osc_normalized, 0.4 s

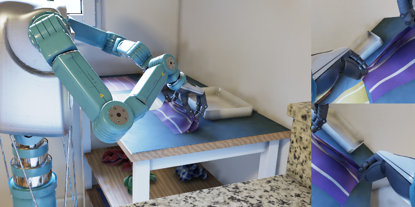R 543 -209 59, 11 2 -99, 99 8 11, 0, tips 17 44 122, 21 57 125, 4 56 124. L 526 -17 58, 11 1 -99, -99 -8 -11, 0, tips 15 -43 122, 21 -58 124, 5 -58 124. Base. Camera 34 -1385 508, 29 91 -31, 96 -29 2

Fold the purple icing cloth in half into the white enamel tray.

[0.118, 0.014, -0.103, -0.007, 0.047, 0.002, 1.00, 0.000, 0.000, 0.000, 0.000, 0.000, 0.000, 0.000, 0.000, 0.000, 0.121, 0.014, -0.100, -0.002, 0.047, 0.001, 1.00, 0.000, 0.000, 0.000, 0.000, 0.000, 0.000, 0.000, 0.000, 0.000, 0.000, 0.000, 0.000]
